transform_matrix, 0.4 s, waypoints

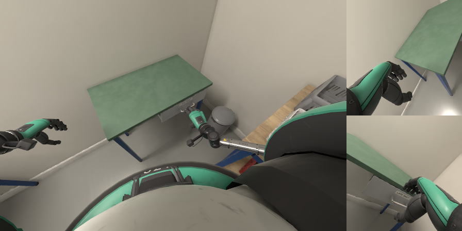R 397 -196 831, 53 7 -84, 83 12 54, 70, tips 15 4 124, 21 89 126, 4 89 126, -12 89 122, -27 92 108. L 387 400 950, 9 -1 -100, -98 18 -9, 44, tips 15 -17 124, 21 -76 125, 4 -77 125, -12 -77 122, -28 -79 109. Base. Head -14 56. Camera 78 -17 1414, 52 -14 -84, -25 -97 1
right matrix: -0.137 0.835 0.533 0.397 0.991 0.119 0.067 -0.196 -0.008 0.537 -0.843 0.831; gripper: 0.070; thumb: 0.015 0.004 0.124; index: 0.021 0.089 0.126; middle: 0.004 0.089 0.126; ring: -0.012 0.089 0.122; little: -0.027 0.092 0.108
left matrix: -0.183 -0.979 0.088 0.387 -0.983 0.182 -0.013 0.400 -0.003 -0.089 -0.996 0.950; gripper: 0.044; thumb: 0.015 -0.017 0.124; index: 0.021 -0.076 0.125; middle: 0.004 -0.077 0.125; ring: -0.012 -0.077 0.122; little: -0.028 -0.079 0.109
base: 0.000 0.000 0.000
head: -0.250 0.981

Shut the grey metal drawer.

done
